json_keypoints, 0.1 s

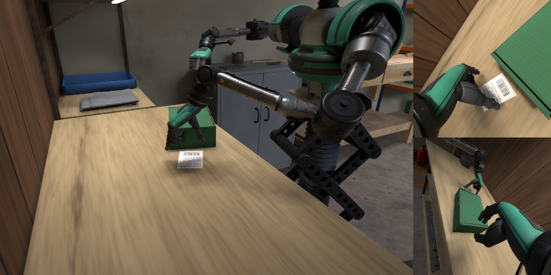R 443 -187 1015, 14 23 -96, 47 84 27, 32, tips 15 23 124, 23 70 125, 6 70 125, -10 40 66, -21 39 60. L 558 171 894, -17 3 -99, -97 17 17, 62, tips 30 1 126, 15 -109 123, 6 -44 81, -10 -40 75, -23 -39 69. Base. Camera 643 912 1241, -18 -90 -40, -98 20 -1
{"right": {"points": [426.6, -214.5, 1130.6, 430.8, -209.1, 1008.0, 455.2, -165.1, 1021.9], "thumb": [15.1, 23.1, 124.3], "index": [23.3, 70.3, 125.2], "middle": [6.2, 70.3, 125.1], "ring": [-10.2, 40.3, 66.1], "little": [-21.4, 39.3, 59.8]}, "left": {"points": [578.8, 168.0, 1012.4, 518.5, 178.3, 901.3, 598.4, 164.0, 887.2], "thumb": [29.8, 0.8, 126.0], "index": [15.2, -108.6, 122.6], "middle": [5.9, -44.4, 80.6], "ring": [-10.0, -39.9, 75.0], "little": [-22.8, -39.2, 69.3]}, "base": [0.0, 0.0, 0.000]}

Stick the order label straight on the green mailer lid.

{"right": {"points": [426.4, -214.5, 1130.7, 430.8, -208.9, 1008.1, 455.0, -165.3, 1021.9], "thumb": [15.4, 23.6, 124.7], "middle": [6.2, 70.4, 125.1], "ring": [-10.3, 40.1, 66.6], "little": [-20.9, 39.2, 60.2]}, "left": {"points": [578.6, 168.2, 1012.6, 514.5, 179.1, 902.1, 602.2, 163.3, 886.7], "thumb": [17.8, 12.3, 122.9], "index": [14.7, -105.9, 124.1], "middle": [5.9, -43.1, 75.3], "ring": [-10.0, -39.2, 68.7], "little": [-20.1, -38.7, 61.7]}, "base": [0.0, 0.1, 0.000]}
